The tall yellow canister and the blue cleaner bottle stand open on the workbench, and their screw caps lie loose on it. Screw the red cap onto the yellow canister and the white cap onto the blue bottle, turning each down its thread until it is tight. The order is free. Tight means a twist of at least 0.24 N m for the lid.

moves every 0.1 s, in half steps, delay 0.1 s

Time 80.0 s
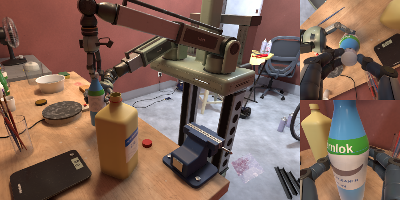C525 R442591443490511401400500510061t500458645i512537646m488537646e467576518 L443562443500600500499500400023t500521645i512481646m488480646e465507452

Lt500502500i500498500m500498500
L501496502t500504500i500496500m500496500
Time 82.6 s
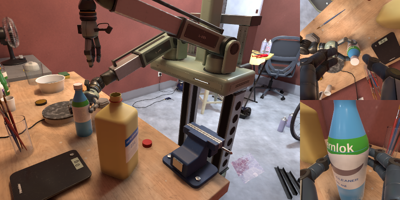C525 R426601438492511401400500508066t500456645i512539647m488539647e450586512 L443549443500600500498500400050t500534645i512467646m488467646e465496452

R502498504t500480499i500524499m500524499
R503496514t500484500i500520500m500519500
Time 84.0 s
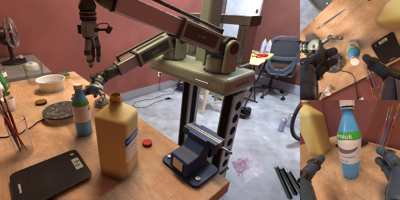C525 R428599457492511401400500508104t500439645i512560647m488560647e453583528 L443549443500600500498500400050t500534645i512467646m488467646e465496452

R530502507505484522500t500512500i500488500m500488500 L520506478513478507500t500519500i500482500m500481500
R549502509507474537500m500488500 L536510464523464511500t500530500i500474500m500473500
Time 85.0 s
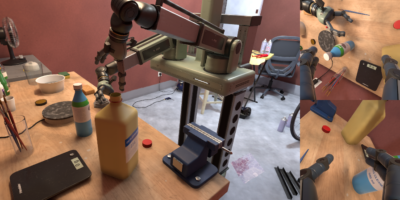C525 R455603455532532411440434455067t500456646i512540647m488539647e455576523 L465555421469587537565548441126t500575645i512426647m488426647e498508418

R562510460504436570500t500513499i500493499m500493499 L564508418557432511500
R562512458503436568500t500501500i500504500m500504500 L563508417557434511500
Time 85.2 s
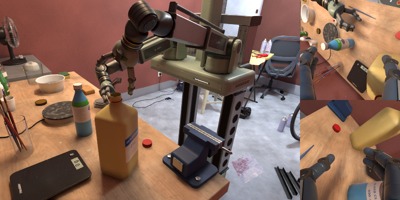C525 R461604452541541418466424445058t500460646i512535646m488535646e456573517 L470556414457579544573559465126t500576645i512426647m488426647e509512409

R559512457502434566500t500498500 L562508415559434511500
R556510456500432563500 L560512411560436512500
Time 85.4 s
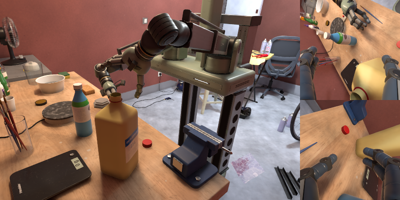C525 R467606448546550427494420441054t500464645i512535646m488535646e457570510 L475557407445569547575565492126t500576645i512426647m488426647e519518401

R553510455500430563500t500497500 L558518410562436511500
R552510456499430561500 L556530411565438510500
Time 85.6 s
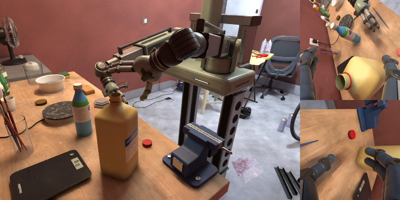C525 R472607444550560437522421442061t500460645i512538646m488538646e459566502 L481558399433558547572567519126t500576645i512426647m488426647e530524394

R552510456498428559500 L554542412568440506500
R549510455499428556500 L549560419570444501500
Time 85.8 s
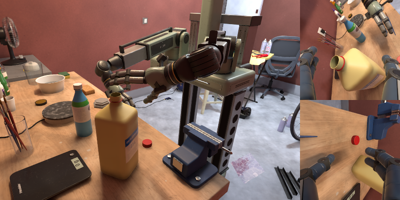C525 R477608440550569448548428450062t500460645i512539646m488538646e462563493 L485560391423547544564562546126t500576645i512426647m488426647e539532388

R546508454499426556500 L541574430572450495500
R545508455500424554500 L530584449568460493500
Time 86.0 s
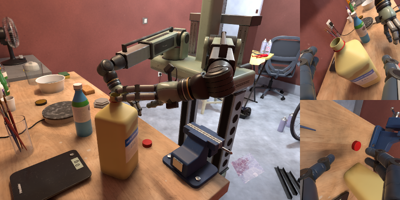C525 R481610437548578459570438464062t500460645i512539646m488538646e466560484 L490566383416537539554550568126t500576645i512426647m488426647e547541384

R543506456500422554500 L523586466563470491500
R541506457501422551500 L518578482553480489500
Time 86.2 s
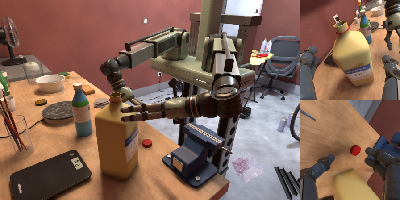C525 R485611433542585470586451483062t500460645i512539646m488538646e471557474 L492573379412531536546532583126t500576645i512426647m488426647e552550381

R539504458503422550500 L512568492546488488500
R537504457504424547500 L507554501536494491500
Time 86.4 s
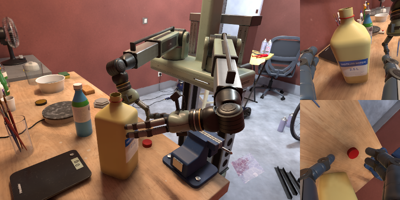C525 R488612429534592480594466505062t500460645i512539646m488538646e477554466 L494580377411528536541517590126t500576645i512426647m488426647e554559379

R533504459504428543500 L504542504528498493500
R530502462506434538500 L504524504515498495500
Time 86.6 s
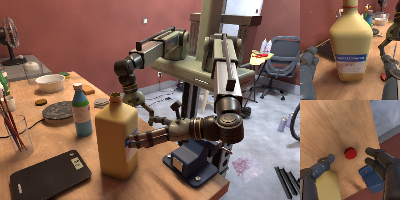C525 R491612425525596488594479527062t500460645i512539646m488538646e485552458 L494585377411526537540505591126t500576645i512426647m488426647e555564378

R526500467505442533500 L501510502507500496500
R521498471507450528500
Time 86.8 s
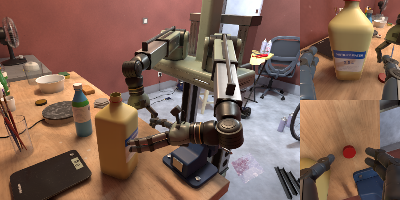C525 R494613422515599493588489545062t500460645i512539646m488538646e491551451 L495588377411526538540501592126t500576645i512426647m488426647e555567378

R517500476506458521500
R515500481505468518500
